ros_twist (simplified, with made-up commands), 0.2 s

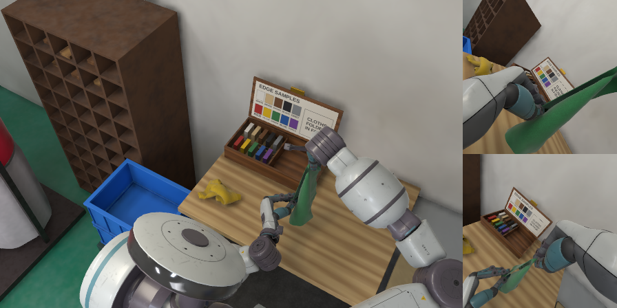R 687 -49 393, 1 0 -100, 97 25 1, 0, tips 20 49 154, 31 61 154, 7 61 154. L 660 -4 196, 92 -35 -18, -36 -93 0, 0, tips 18 -48 153, 31 -58 154, 5 -61 154. Base. Camera -220 -305 1524, 54 34 -77, 52 -85 -1

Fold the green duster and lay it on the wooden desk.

right_twist: {linear: {x: 0.000, y: 0.000, z: 0.000}, angular: {x: 0.00, y: 0.00, z: 0.00}}
right_gripper: {position: 0.000}
right_thumb: {thumb_x: 0.000, thumb_y: 0.000, thumb_z: 0.000}
right_index: {index_x: 0.000, index_y: 0.000, index_z: 0.000}
right_middle: {middle_x: 0.000, middle_y: 0.000, middle_z: 0.000}
left_twist: {linear: {x: 0.000, y: 0.000, z: 0.000}, angular: {x: 0.00, y: 0.00, z: 0.00}}
left_gripper: {position: 0.000}
left_thumb: {thumb_x: 0.000, thumb_y: 0.000, thumb_z: 0.000}
left_index: {index_x: 0.000, index_y: 0.000, index_z: 0.000}
left_middle: {middle_x: 0.000, middle_y: 0.000, middle_z: 0.000}
cmd_vel: {linear: {x: 0.000, y: 0.000}, angular: {z: 0.00}}
